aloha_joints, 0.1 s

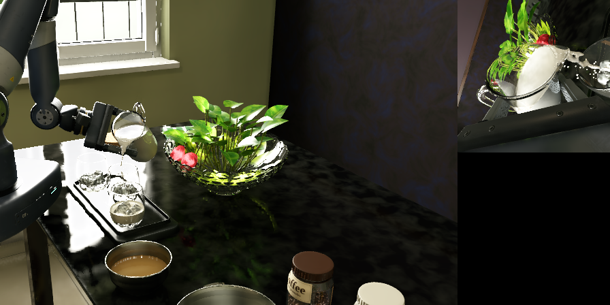R joints -78 47 133 -121 73 49, 309 283 154, 91 31 -29, 0 -69 -73, 83. Torso joints 490. Camera 757 -923 624, -16 92 -37, 98 19 4
[-1.355, 0.818, 2.316, -2.115, 1.274, 0.857, 0.75, 0.490]

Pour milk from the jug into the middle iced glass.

[-1.354, 0.825, 2.319, -2.125, 1.296, 0.909, 0.66, 0.490]
